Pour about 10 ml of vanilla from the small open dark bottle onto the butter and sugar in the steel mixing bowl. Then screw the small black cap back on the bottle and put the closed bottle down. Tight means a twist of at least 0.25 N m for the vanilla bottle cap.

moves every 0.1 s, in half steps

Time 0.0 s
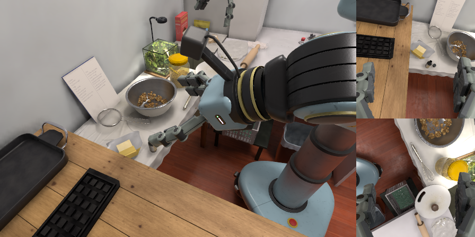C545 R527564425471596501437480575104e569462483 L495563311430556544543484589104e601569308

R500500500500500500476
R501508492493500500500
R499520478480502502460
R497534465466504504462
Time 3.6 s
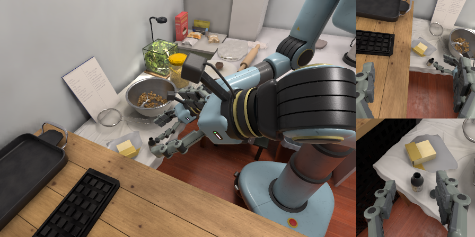C545 R478643369421559485481500598058e595589405 L495572311430556544543484589104e601576308

R500550500e500546500 L502550499e502548499
R500544500e500546500 L500544500e500546500
R502542499e500546500 L500542500e498546501
R500534500e504546499 L500534500e496542501
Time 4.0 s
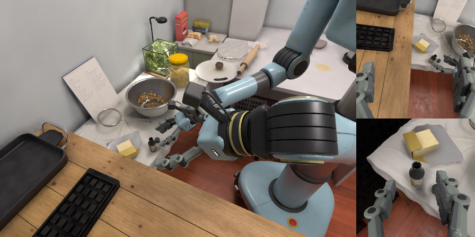C545 R478652369421559485481500598058e595598405 L495582311430556544543484589104e601585308

Re504536499 Le493530500
hold
hold
hold
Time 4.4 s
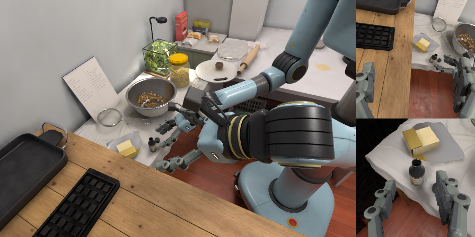C545 R478653369421559485481500598058e595602405 L495583311430556544543484589104e600589308

hold
hold
R483514500500500500493
R466526500500500500488
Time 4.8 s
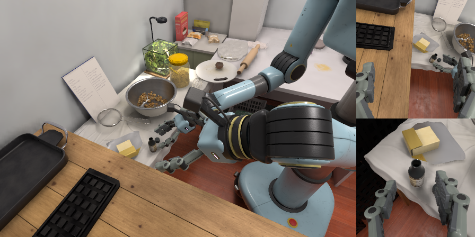C545 R476655369421559485481500598053e594602405 L495583311430556544543484589104e600589308

R454534498
R457532494500500500496
R464526494
R474518494
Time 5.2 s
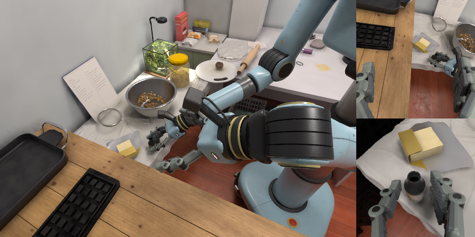C545 R467661368420559485481500598044e582598403 L495583311430556544543484589104e600589308

R486510498
hold
hold
R503500500500500500460
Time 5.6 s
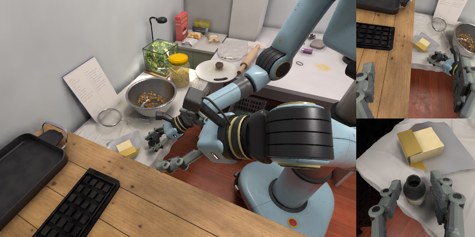C545 R466662368421559485481500598044e579597403 L495583311430556544543484589104e600589308

R502500499500500500460
R502500499500500500460
R500498500500500500464
hold
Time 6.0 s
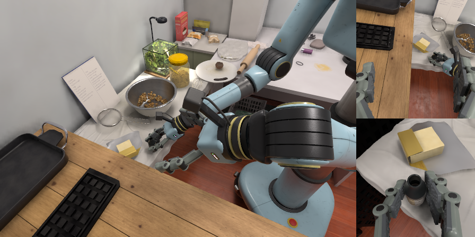C545 R466662368421559485481500598028e579597403 L495583311430556544543484589104e600589308

hold
hold
hold
hold
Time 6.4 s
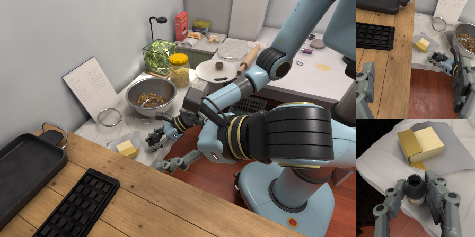C545 R466662368421559485481500598028e579597403 L495583311430556544543484589104e600589308

R502472499
R501442502497502500500
R499414513488510501500
R498404528480522502500
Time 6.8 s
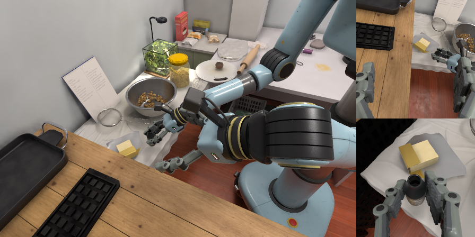C545 R466650369420558486486505599028e583599404 L495583311430556544543484589104e600589308

R494400543472534502500 L501500502
R492404555467542501500
R490424573462544502500
R489448591463544504500
